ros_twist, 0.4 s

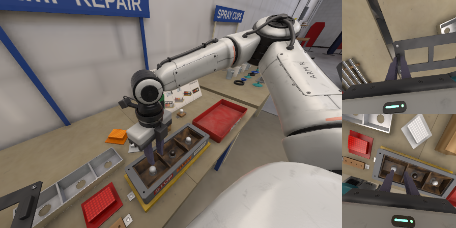R 362 -136 112, 0 1 -100, 33 -94 0, 36. L 401 509 165, 0 0 -100, -5 -100 0, 11. Base. Camera 141 -49 474, 65 -45 -61, -57 -82 0

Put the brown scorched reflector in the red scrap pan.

right_twist: {linear: {x: -0.003, y: -0.063, z: -0.026}, angular: {x: 0.00, y: 0.01, z: -0.42}}
right_gripper: {position: 0.036}
left_twist: {linear: {x: 0.000, y: 0.000, z: 0.000}, angular: {x: 0.00, y: 0.00, z: 0.00}}
left_gripper: {position: 0.000}
cmd_vel: {linear: {x: 0.000, y: 0.000}, angular: {z: 0.000}}
